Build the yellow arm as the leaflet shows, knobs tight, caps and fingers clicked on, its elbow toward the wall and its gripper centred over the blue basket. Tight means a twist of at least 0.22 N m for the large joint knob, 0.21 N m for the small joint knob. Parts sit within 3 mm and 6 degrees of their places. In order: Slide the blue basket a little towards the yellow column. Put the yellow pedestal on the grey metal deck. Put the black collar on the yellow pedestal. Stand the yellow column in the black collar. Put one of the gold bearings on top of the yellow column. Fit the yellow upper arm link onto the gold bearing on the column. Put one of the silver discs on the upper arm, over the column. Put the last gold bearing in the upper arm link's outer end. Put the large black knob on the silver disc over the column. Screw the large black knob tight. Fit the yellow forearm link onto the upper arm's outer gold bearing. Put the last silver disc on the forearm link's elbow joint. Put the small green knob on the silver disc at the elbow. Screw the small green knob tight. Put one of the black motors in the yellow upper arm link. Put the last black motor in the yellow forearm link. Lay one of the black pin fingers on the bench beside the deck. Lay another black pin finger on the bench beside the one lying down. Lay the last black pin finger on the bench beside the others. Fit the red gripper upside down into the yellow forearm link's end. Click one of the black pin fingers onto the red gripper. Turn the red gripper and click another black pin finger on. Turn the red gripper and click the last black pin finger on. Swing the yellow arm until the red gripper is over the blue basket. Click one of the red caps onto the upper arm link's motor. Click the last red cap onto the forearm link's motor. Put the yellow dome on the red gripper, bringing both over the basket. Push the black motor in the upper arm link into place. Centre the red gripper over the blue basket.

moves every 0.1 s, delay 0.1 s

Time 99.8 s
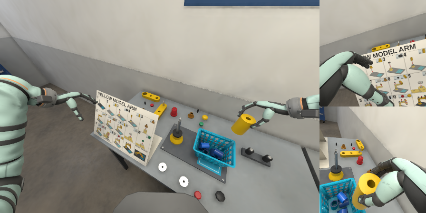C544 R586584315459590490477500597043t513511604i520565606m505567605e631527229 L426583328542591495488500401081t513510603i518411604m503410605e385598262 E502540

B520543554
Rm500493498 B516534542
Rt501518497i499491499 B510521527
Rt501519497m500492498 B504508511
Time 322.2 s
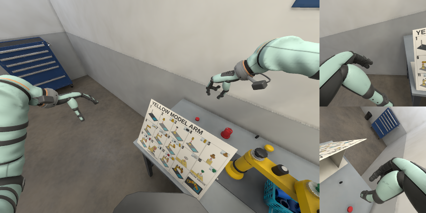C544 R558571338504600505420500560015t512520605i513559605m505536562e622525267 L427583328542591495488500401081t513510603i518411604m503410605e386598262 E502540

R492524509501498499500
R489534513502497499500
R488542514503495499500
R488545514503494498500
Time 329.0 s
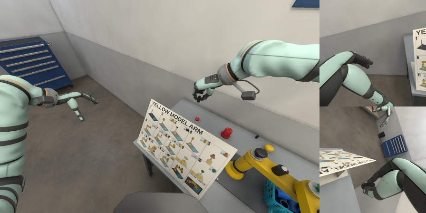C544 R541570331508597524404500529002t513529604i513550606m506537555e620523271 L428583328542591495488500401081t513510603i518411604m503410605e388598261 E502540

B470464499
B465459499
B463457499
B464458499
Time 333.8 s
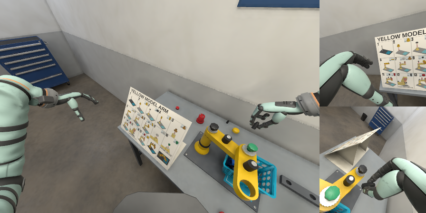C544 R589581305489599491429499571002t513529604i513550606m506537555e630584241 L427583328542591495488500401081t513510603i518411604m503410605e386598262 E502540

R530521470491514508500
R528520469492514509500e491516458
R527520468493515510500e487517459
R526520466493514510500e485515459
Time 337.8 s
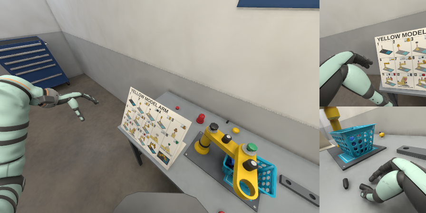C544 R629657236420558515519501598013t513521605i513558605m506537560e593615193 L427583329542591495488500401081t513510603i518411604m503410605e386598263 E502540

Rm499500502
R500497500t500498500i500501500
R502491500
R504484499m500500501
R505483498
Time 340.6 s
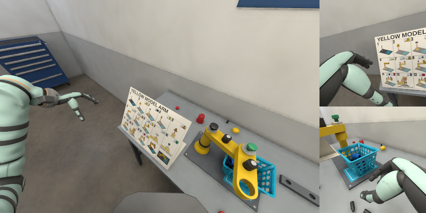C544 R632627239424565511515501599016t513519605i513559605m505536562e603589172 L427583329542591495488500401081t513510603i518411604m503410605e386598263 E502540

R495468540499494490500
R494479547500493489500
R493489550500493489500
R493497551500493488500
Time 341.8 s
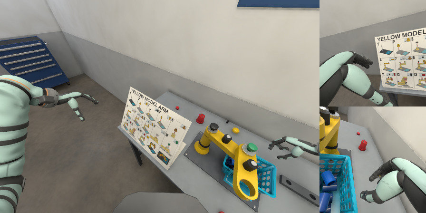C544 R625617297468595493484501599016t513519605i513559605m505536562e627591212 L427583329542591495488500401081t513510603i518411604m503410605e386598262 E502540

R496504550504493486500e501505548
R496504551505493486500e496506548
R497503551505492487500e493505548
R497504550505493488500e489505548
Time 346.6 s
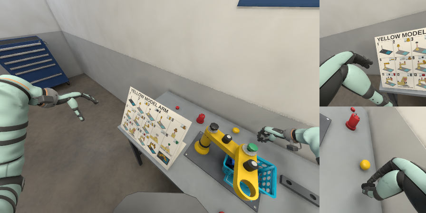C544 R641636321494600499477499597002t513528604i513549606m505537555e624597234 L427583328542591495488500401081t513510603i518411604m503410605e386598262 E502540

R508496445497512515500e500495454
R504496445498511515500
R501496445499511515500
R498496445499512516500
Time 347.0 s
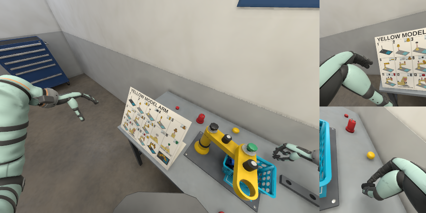C544 R643635297472596499494499600002t513528604i513549606m505537555e624595214 L427583328542591495488500401081t513510603i518411604m503410605e386598262 E502540

R495496445500512516500
R493496445501511515500
R490496445501511515500
R486496446502511515500
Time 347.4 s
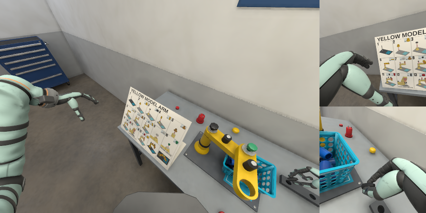C544 R640633274452587507513499599002t513528604i513549606m505537555e618593193 L427583329542591495488500401081t513510603i518411604m503410605e386598263 E502540

R483496447503510515500e467499460
R481497448503510514500e464499463
R479498449503510514500
R477499450504509513500
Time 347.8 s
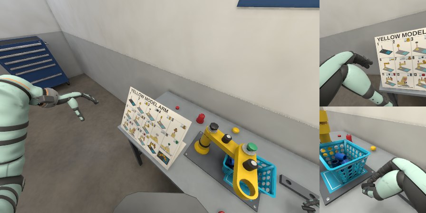C544 R632632251437575519528499596002t513528604i513549606m505537555e603592174 L427583329542591495488500401081t513510603i518411604m503410605e386598263 E502540

R476502451504509511500e453506478
R477511453504508511500e450518489
R478521457504507510500e458516495
R483530467503505507500e472513500
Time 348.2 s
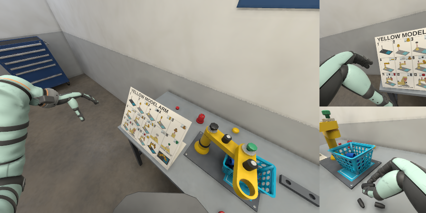C544 R622635231429563532541499591002t513528604i513549606m505537555e583595165 L427583329542591495488500401081t513510603i518411604m503410605e387598263 E502540

R489534478501503504500
R495532489500501503500
R498526496
R500514499
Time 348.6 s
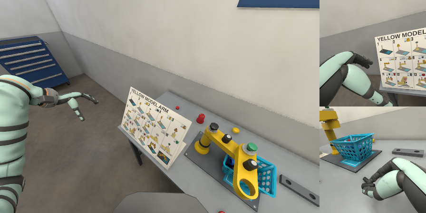C544 R617649223427557537545500589002t513528604i513549606m505537555e575600166 L427583329542591495488500401081t513510603i518411604m503410605e386598263 E502540

R500504500
hold
hold
R500506500
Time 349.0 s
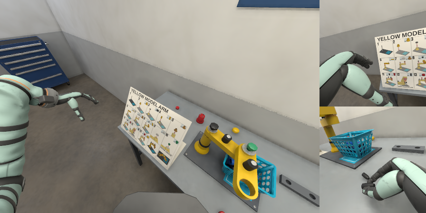C544 R617651223427558536545500590002t513528604i513549606m505537555e576602167 L427583329542591495488500401081t513510603i518411604m503410605e386598263 E502540

R500512500
R500512501
R500508500t501506498i501495498m500500499
R500503500t500502500i500498500
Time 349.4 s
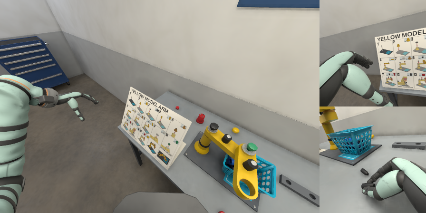C544 R617656223427557537545500589002t513528604i513549606m505537555e576604169 L427583329542591495488500401081t513510603i518411604m503410605e386598263 E502540

Rt500499500i500501500m500500501
Rt500499500i500501500m500500501
Rt500498500i500502500
Rt500498500i499502500
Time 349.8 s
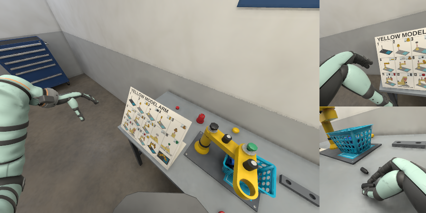C544 R617657223427558536545500590005t513526605i513550606m505537555e576604170 L427583329542591495488500401081t513510603i518411604m503410605e386598263 E502540

R501499500t500495500i499506500m500500501
Ri500506500m500499503
Rm500499504
Rm500500504
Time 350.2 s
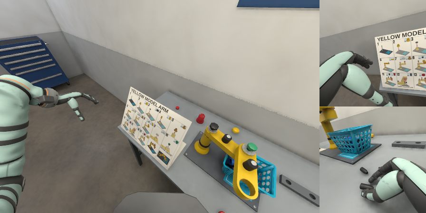C544 R617657223427558536545500589012t513522605i513556606m505537558e576604170 L427583329542591495488500401081t513510603i518411604m503410605e386598263 E502540

Rm500499503
Rm500500502
Rm500500502
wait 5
R500497500t500498500i500501500
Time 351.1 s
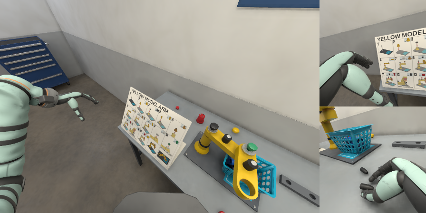C544 R617657223427558536545500589013t513521605i513557606m505536562e576604170 L427583329542591495488500401081t513510603i518411604m503410605e386598263 E502540

R502491499
R504485498
R505483497
R505485497
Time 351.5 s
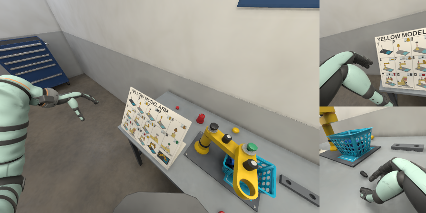C544 R618652222427558536545500590015t512520605i513558606m505536562e577602168 L427583329542591495488500401081t513510603i518411604m503410605e386598263 E502540

R503491499
hold
hold
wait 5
Rt500499500i500502500m500500501
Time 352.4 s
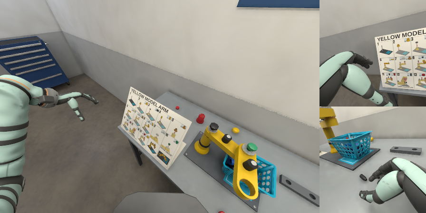C544 R619649222427558536545500589015t512520605i513558606m505536562e577600167 L427583329542591495488500401081t513510603i518411604m503410605e386598263 E502540

Rt500493501i501510501m499501509
Rt500482501i503519501m498510527
Rt500475499i506525499m498535539
Rt501477497i505520497m500546531
Ri504511497m502541514
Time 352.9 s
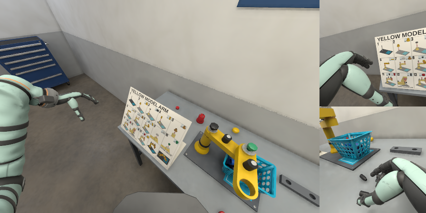C544 R619649222427558536545500589036t512508606i515573607m504540582e577600167 L427583329542591495488500401081t513510603i518411604m503410605e386598263 E502540

Rm502523502
Rm501510500
Rt500499500
R500494501t500510502i500498500m500495500
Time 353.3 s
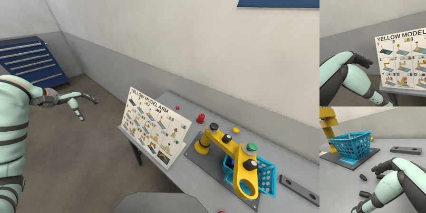C544 R619649222427558536545500589081t513490603i520585606m505588606e577600167 L427583329542591495488500401081t513510603i518411604m503410605e386598263 E502540

R499480503i500492500m500489500
R498467506499498498500i500493499m500489499e497488490
R497457512498496496500t499505500m500496500e495492493
R495452520498494495500m500497500e501492495
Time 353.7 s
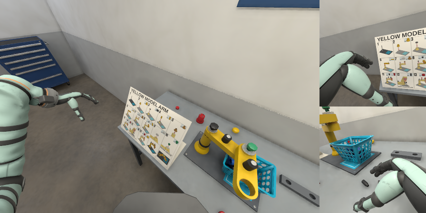C544 R619642223427559535543500590067t513498605i519577606m505579605e576597164 L427583329542591495488500401081t513510603i518411604m503410605e386598263 E502540

R493455529498493494500t500503500m500497500e509489495
R492461537498492493500t500501500m500499500e517491499
R491468542498491493500e523496505
R490474546498490492500e529500511
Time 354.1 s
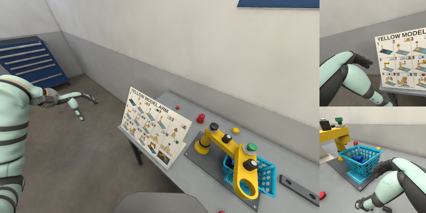C544 R616623235431568525534500594062t513502605i519577605m505576605e580593162 L427583329542591495488500401081t513510603i518411604m503410605e387598263 E502540

R489479549498490491500
R488481550499490491500
R488482551499490490500
R488483551499489489500e543502535
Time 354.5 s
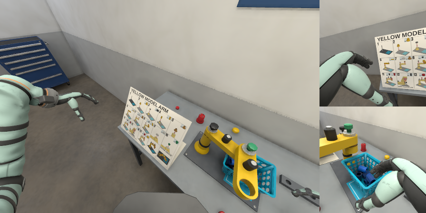C544 R612614256437577511518501598063t513502605i519577605m505577605e595592169 L427583329542591495488500401081t513510603i518411604m503410605e386598263 E502540

R487483551500489489500
R488483551501489489500
R488483551501489489500
R488482550501490489500e537488554
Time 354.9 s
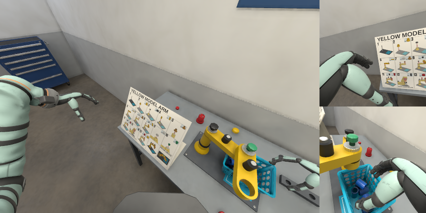C544 R607609275448585501503501600063t513502605i519577605m505577605e615591186 L427583329542591495488500401081t513510603i518411604m503410605e386598263 E502540

R488482550502490489500e532486557
R489483550502489490500e527482558
R489483550503490490500e521479558
R489482550504490490500e515477556
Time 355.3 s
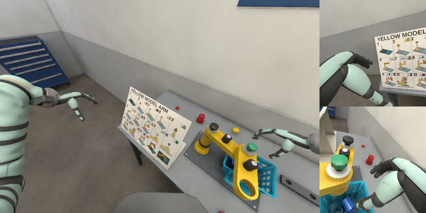C544 R602601300465593493484501599063t513502605i519577605m505577605e630583211 L427583328542591495488500401081t513510603i518411604m503410605e386598262 E502540

R489482549504491490500e509478556
R489482549504492491500e502482557
R490483549504492492500e496489557
R490483549504492493500e491494556
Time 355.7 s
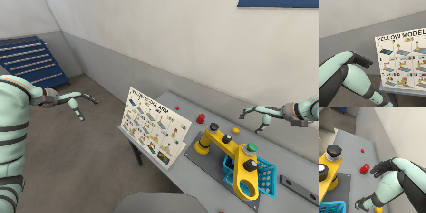C544 R597595322480598493470501595063t513502605i519577605m505577605e634574236 L427583328542591495488500401081t513510603i518411604m503410605e386598262 E502540

R490484548504494494500e486498554
R491485544503496496500e483499548
R493488534502498498500
R495491522
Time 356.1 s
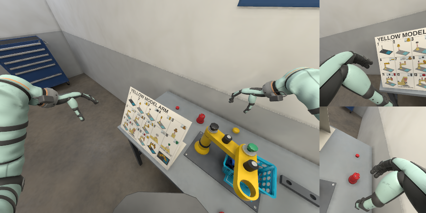C544 R594588342489599494461501592063t513502605i519577605m505577605e629571259 L427583328542591495488500401081t513510603i518411604m503410605e386598262 E502540

R498495509502500499500
hold
hold
hold
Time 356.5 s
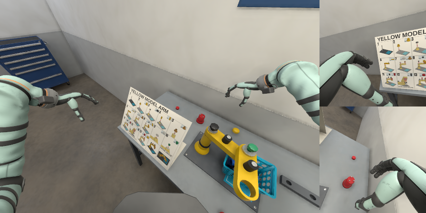C544 R593587349490599495460500592063t513502605i519577605m505577605e627571265 L427583328542591495488500401081t513510603i518411604m503410605e386598262 E502540

hold
hold
R499498500e504488498
Re509472494
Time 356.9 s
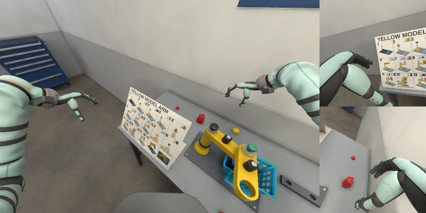C544 R593587349490599496460500592063t513502605i519577605m505577605e626571265 L427583328542591495488500401081t513510603i518411604m503410605e386598262 E502540

Re509465492
Re506465494
Re504466494
Re502469495
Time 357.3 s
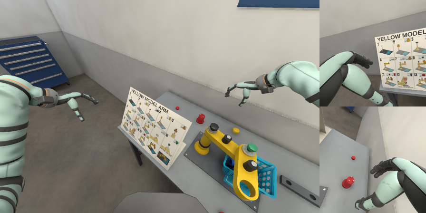C544 R592587349490599496460500592063t513502605i519577605m505577605e630557262 L427583328542591495488500401081t513510603i518411604m503410605e386598262 E502540

Re500473498
Re498475499 Le501500501
Re497476499
Re496478501
